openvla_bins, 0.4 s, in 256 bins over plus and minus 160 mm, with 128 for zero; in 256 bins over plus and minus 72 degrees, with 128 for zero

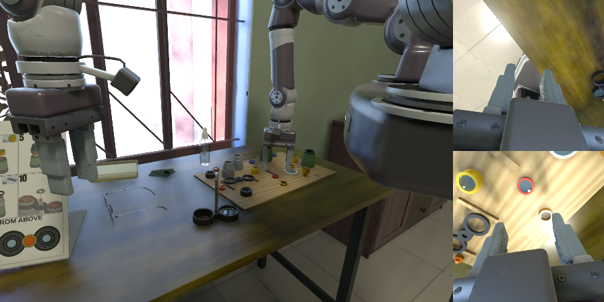R 161 50 834, -3 95 32, 99 7 -11, 62. L -209 37 355, -2 94 33, 23 -32 92, 36. Base. Camera 382, 3 -94 -33

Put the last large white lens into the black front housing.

170 111 176 128 104 120 167 128 128 128 128 128 128 98 128 128 128
